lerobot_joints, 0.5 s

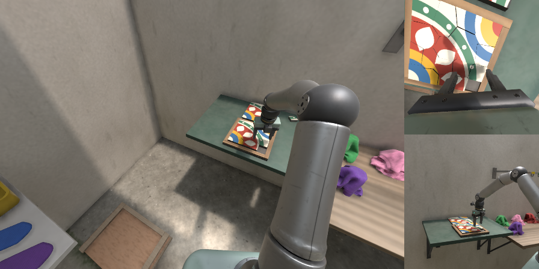R joints 19 40 11 87 -13 49 2, 629 -124 64, 8 -6 -99, -7 -100 6, 68. Torso joints 470. Camera 14 155 665, 72 4 -70, 5 -100 0
{"j1.pos": 18.6, "j2.pos": 39.7, "j3.pos": 11.4, "j4.pos": 87.4, "j5.pos": -13.4, "j6.pos": 48.7, "j7.pos": 2.0, "grip.pos": 62, "t1.pos": 469.8}

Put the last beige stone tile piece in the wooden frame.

{"j1.pos": 25.8, "j2.pos": 47.2, "j3.pos": 17.9, "j4.pos": 74.7, "j5.pos": -28.7, "j6.pos": 44.2, "j7.pos": -41.7, "grip.pos": 62, "t1.pos": 469.8}
